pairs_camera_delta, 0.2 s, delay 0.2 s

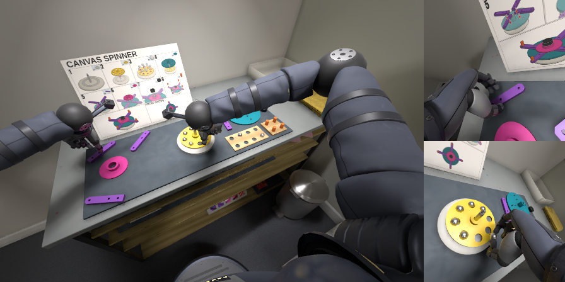R -19 -8 613, 1 68 73, 25 -71 66, 5, tips 17 32 107, 18 60 108, 6 44 67, -10 41 59, -21 40 54. L -438 23 598, 0 68 74, 88 36 -33, 32, tips 15 -23 125, 24 -70 126, 6 -70 125, -10 -40 66, -21 -39 59. Base. Camera 1356, 0 -68 -74

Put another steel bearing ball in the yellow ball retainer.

R: position x=-25 y=+7 z=+3 rotation rx=+0.5 ry=-0.3 rz=+0.3 grip=-5 thumb thumb_x=+0 thumb_y=+4 thumb_z=-1 index index_x=+0 index_y=-3 index_z=-1 middle middle_x=+0 middle_y=+0 middle_z=+0 ring ring_x=+0 ring_y=+0 ring_z=+1 little little_x=+0 little_y=+0 little_z=+0 | L: position x=+0 y=+0 z=+0 grip=+1 thumb thumb_x=+0 thumb_y=+1 thumb_z=+0 index index_x=+0 index_y=+0 index_z=+0 middle middle_x=+0 middle_y=-1 middle_z=+0 ring ring_x=+0 ring_y=+0 ring_z=+0 little little_x=+0 little_y=+0 little_z=+0 | base forward=+0 left=+0 turn_left=+0.0
